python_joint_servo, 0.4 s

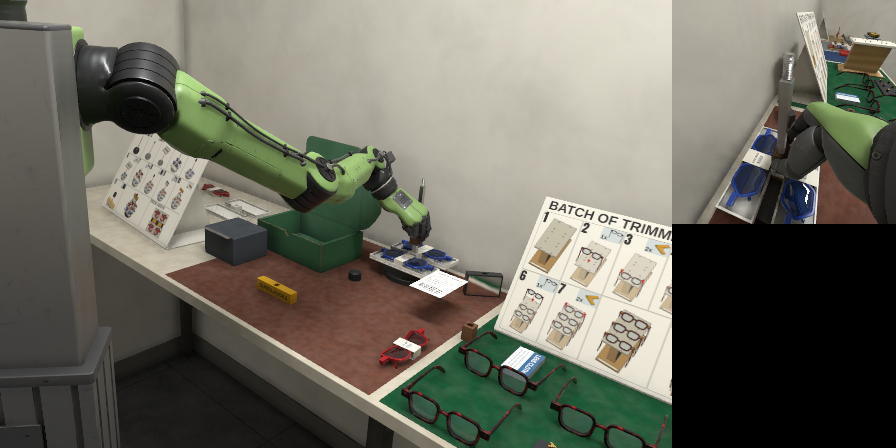R joints 30 50 48 -81 124, 432 -734 109, 34 -33 -88, -78 -63 -6, 10, tips 17 29 124, 16 62 125, 7 45 62, -10 43 56. Torso joints 731. Base. Camera -772 -302 578, 92 -18 -34, -16 -98 7
arm.servo_j([0.532, 0.875, 0.836, -1.413, 2.158])
arm.gripper.move(0.010)
arm.move_thumb(0.017, 0.029, 0.124)
arm.move_index(0.016, 0.062, 0.125)
arm.move_middle(0.007, 0.045, 0.062)
arm.move_ring(-0.010, 0.043, 0.056)
torso.move(0.731)
base.move(0.000, 0.000, 0.000)

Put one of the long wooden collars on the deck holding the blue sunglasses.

arm.servo_j([0.536, 0.881, 0.851, -1.432, 2.153])
arm.gripper.move(0.000)
arm.move_thumb(0.018, 0.049, 0.118)
arm.move_index(0.019, 0.044, 0.119)
arm.move_ring(-0.010, 0.042, 0.057)
torso.move(0.703)
